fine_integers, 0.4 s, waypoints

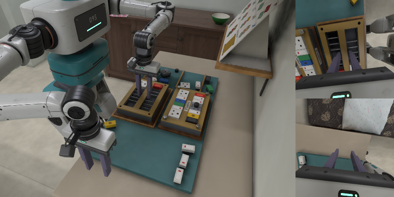R 410 -429 100, 1 0 -100, -100 -3 -1, 50. L 376 -18 70, 0 1 -100, -100 -3 0, 34. Base. Camera 683 -689 658, -30 71 -64, 92 39 0
40953,-42938,10025,-22449,21883,-42,5035,37627,-1786,7007,-22535,21862,83,3419,0,0,0

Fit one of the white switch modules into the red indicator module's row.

41991,-42437,9873,-22450,21883,-39,5035,37627,-1784,7694,-22536,21850,60,3635,-2,6,3
